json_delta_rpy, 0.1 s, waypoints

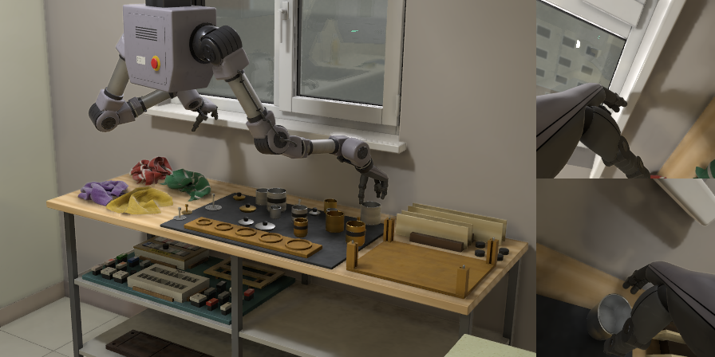R 588 -370 103, 0 0 -100, 100 0 0, 85, tips 15 -3 124, 25 97 126, 5 97 125, -11 40 66, -27 38 60. L 380 337 285, 21 55 -81, -94 -10 -31, 96, tips 15 12 123, 26 -105 124, 5 -106 125, -16 -106 122, -40 -102 103. Base. Camera -1452 -2158 970, 63 72 -28, 76 -65 1

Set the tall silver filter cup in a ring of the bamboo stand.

{"right": {"position": {"x": 0.0, "y": 0.0, "z": -24.0}, "rotation": {"roll": -0.1, "pitch": -0.1, "yaw": 0.0}, "thumb": {"thumb_x": 0.1, "thumb_y": 0.0, "thumb_z": 0.0}, "index": {"index_x": 0.4, "index_y": -0.1, "index_z": 0.0}, "ring": {"ring_x": 0.1, "ring_y": 0.0, "ring_z": -0.1}, "little": {"little_x": 0.2, "little_y": -0.6, "little_z": -0.2}}, "left": {"position": {"x": 0.2, "y": 0.0, "z": 0.6}}, "base": {"forward": 0.3, "left": -0.4, "turn_left": 0.0}}
